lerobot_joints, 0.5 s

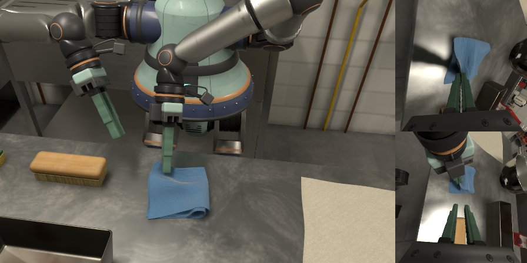R joints 105 55 -84 125 -89 64 -23, 430 -93 110, 42 47 -78, 88 0 48, 15. L joints 131 7 -120 114 -97 63 -139, 449 12 41, 59 2 -81, 74 39 55, 3. Torso joints 239. Camera 986 155 608, -76 -11 -65, -14 99 0
{"right_j1.pos": 104.5, "right_j2.pos": 54.7, "right_j3.pos": -84.0, "right_j4.pos": 124.9, "right_j5.pos": -89.2, "right_j6.pos": 64.0, "right_j7.pos": -22.8, "right_grip.pos": 19, "left_j1.pos": 131.0, "left_j2.pos": 6.8, "left_j3.pos": -119.8, "left_j4.pos": 113.8, "left_j5.pos": -97.4, "left_j6.pos": 62.8, "left_j7.pos": -139.2, "left_grip.pos": 3, "t1.pos": 238.8}

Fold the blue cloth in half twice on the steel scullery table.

{"right_j1.pos": 104.5, "right_j2.pos": 54.7, "right_j3.pos": -84.0, "right_j4.pos": 124.9, "right_j5.pos": -89.2, "right_j6.pos": 64.0, "right_j7.pos": -22.8, "right_grip.pos": 19, "left_j1.pos": 131.0, "left_j2.pos": 6.8, "left_j3.pos": -119.7, "left_j4.pos": 113.7, "left_j5.pos": -97.2, "left_j6.pos": 62.9, "left_j7.pos": -139.6, "left_grip.pos": 18, "t1.pos": 238.8}
